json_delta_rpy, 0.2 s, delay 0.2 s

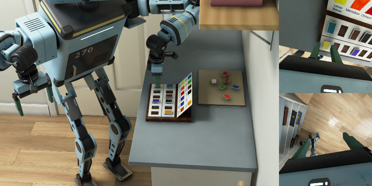R 420 -426 277, 0 0 -100, 0 -100 0, 110. L 350 188 53, -1 1 -100, 77 -64 -1, 34. Base. Camera 1687 -821 1286, -66 44 -61, 59 81 -5

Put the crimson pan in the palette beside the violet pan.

{"left": {"position": {"x": 0.3, "y": 42.7, "z": 4.6}, "rotation": {"roll": 0.0, "pitch": 0.0, "yaw": 7.1}}}
